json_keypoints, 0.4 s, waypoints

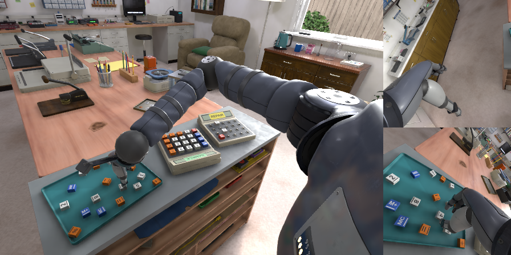R 521 -270 47, 0 0 -100, 71 -70 0, 14, tips 15 26 125, 16 67 125, 6 44 75, -10 40 66, -21 39 59. L 503 197 294, 0 0 -100, -100 0 0, 96, tips 15 12 123, 21 -106 124, 4 -106 125, -13 -107 122, -28 -104 102. Base. Camera 255 123 534, 13 -83 -55, -98 -19 6
{"right": {"points": [521.2, -269.5, 166.7, 509.1, -258.1, 46.7, 533.3, -281.9, 46.8], "thumb": [15.0, 26.4, 124.5], "index": [15.6, 67.1, 125.0], "middle": [6.4, 43.5, 74.6], "ring": [-9.9, 40.3, 66.4], "little": [-20.9, 38.9, 59.3]}, "left": {"points": [503.3, 197.2, 413.7, 445.3, 197.2, 293.8, 561.3, 197.1, 293.7], "thumb": [15.1, 12.0, 123.1], "index": [21.1, -105.7, 124.2], "middle": [4.0, -106.2, 125.3], "ring": [-12.5, -106.9, 121.5], "little": [-28.1, -104.4, 102.2]}, "base": [0.0, 0.0, 0.000]}

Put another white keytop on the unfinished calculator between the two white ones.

{"right": {"points": [521.8, -270.3, 142.0, 511.1, -260.0, 22.0, 532.8, -281.3, 22.1], "thumb": [14.9, 31.4, 124.5], "index": [14.6, 64.1, 125.0], "middle": [6.3, 43.6, 75.0], "ring": [-9.9, 40.4, 66.6], "little": [-21.2, 38.9, 58.7]}, "left": {"points": [503.4, 197.1, 413.7, 445.4, 197.1, 293.7, 561.4, 197.0, 293.7]}, "base": [0.1, 0.0, 0.000]}
